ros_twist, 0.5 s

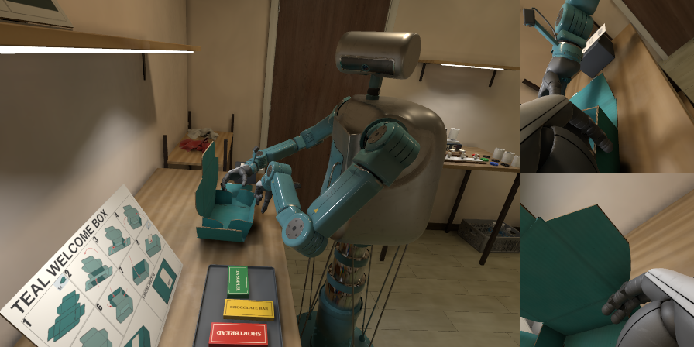R 476 -159 100, -8 98 -20, 96 2 -28, 64, tips 15 7 125, 21 86 125, 4 86 126. L 357 -76 62, 13 -2 -99, -42 90 -7, 25, tips 15 -19 125, 15 -74 126, 6 -44 74. Base. Camera 325 945 611, 4 -93 -38, -99 -7 7

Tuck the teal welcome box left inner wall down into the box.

right_twist: {linear: {x: -0.008, y: -0.001, z: -0.014}, angular: {x: 0.01, y: -0.40, z: -0.01}}
right_gripper: {position: 0.071}
right_thumb: {thumb_x: 0.000, thumb_y: 0.000, thumb_z: 0.000}
right_index: {index_x: 0.000, index_y: 0.000, index_z: 0.000}
right_middle: {middle_x: 0.000, middle_y: 0.000, middle_z: 0.000}
left_twist: {linear: {x: 0.040, y: 0.002, z: 0.007}, angular: {x: 0.00, y: 0.00, z: 0.00}}
left_gripper: {position: 0.025}
left_thumb: {thumb_x: 0.000, thumb_y: 0.000, thumb_z: 0.000}
left_index: {index_x: 0.001, index_y: 0.000, index_z: -0.002}
left_middle: {middle_x: 0.000, middle_y: 0.000, middle_z: 0.000}
cmd_vel: {linear: {x: 0.000, y: 0.000}, angular: {z: 0.000}}
